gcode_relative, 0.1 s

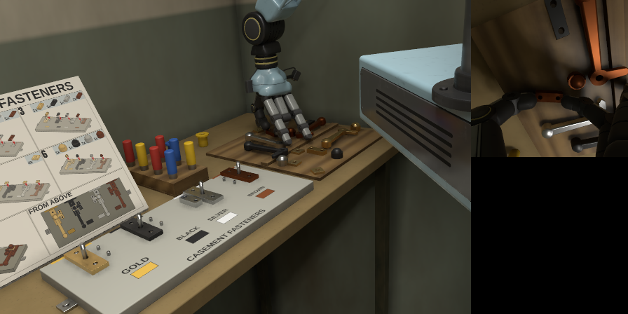R 800 277 18, 0 0 -100, -92 -40 0, 38, tips 0 -33 158, 30 123 158, 0 29 159, -30 124 158. Base. Camera -372 403 401, 94 -1 -35, -6 -99 -11

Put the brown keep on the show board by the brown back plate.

G91 G1 X0.1 Y0.1 Z1.3 A0.0 B0.0 C0.0 S22.9
